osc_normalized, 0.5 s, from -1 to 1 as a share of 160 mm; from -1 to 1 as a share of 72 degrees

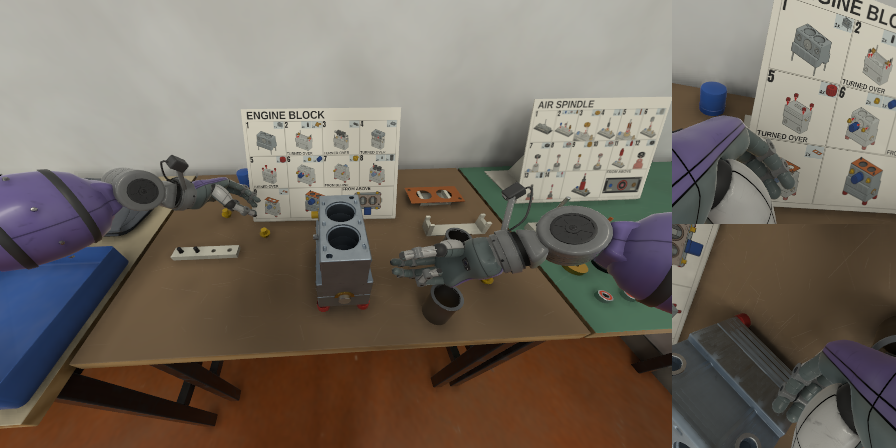R 414 -117 941, -6 100 0, 26 1 -97, 38, tips 15 20 124, 24 73 125, 6 73 126, -10 40 66. L 604 206 906, 4 -74 -67, -97 -19 15, 36, tips 15 -21 124, 23 -72 125, 6 -72 125, -10 -40 66. Base. Head 0 45. Camera 182 0 1265, 71 0 -71, 0 -100 0

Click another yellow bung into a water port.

[0.000, 0.000, 0.000, 0.000, 0.000, 0.000, 0.21, 0.000, 0.000, 0.000, 0.000, 0.000, 0.000, 0.000, 0.000, 0.000, 0.000, 0.000, 0.000, 0.206, 0.326, -0.090, 0.277, 0.027, 0.014, 0.25, 0.000, 0.000, 0.000, 0.000, 0.000, 0.000, 0.000, 0.000, 0.000, 0.000, 0.000, 0.000, 0.000, 0.000, 0.000, 0.000, 0.000]
